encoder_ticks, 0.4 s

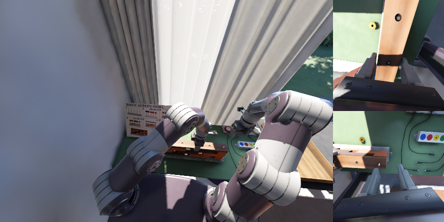R joints 25 24 16 98 0 42 139, 422 -362 280, 0 0 -100, 26 -96 0, 44. L joints -46 58 -5 92 0 35 137, 389 -148 166, 0 0 -100, -100 -2 0, 58. Torso joints 813. Base. Camera 21 6 888, 66 8 -74, 12 -99 0
2338,2318,2228,3165,2049,2529,3633,44,1528,2704,1992,3090,2048,2450,3605,58,813,0,0,2048

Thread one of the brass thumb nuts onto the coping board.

2338,2318,2228,3166,2049,2529,3633,44,1529,2693,1990,3096,2047,2458,3605,64,813,0,0,2048
